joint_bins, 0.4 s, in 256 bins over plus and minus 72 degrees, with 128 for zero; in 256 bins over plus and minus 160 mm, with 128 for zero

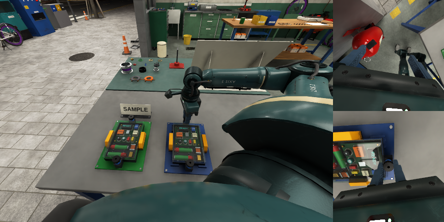R joints 69 82 -79 122 -98 84 -20, 350 -353 58, 0 0 -100, 87 -49 0, 25. L joints -24 119 26 97 116 -85 19, 421 416 237, 0 0 -100, 0 -100 0, 110. Torso joints 398. Base. Head -37 44. Camera 95 -49 479, 58 -43 -69, -60 -80 0

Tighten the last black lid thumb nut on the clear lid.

132 128 123 128 128 127 212 0 128 128 128 128 128 128 128 255 128 128 128 128 128 128
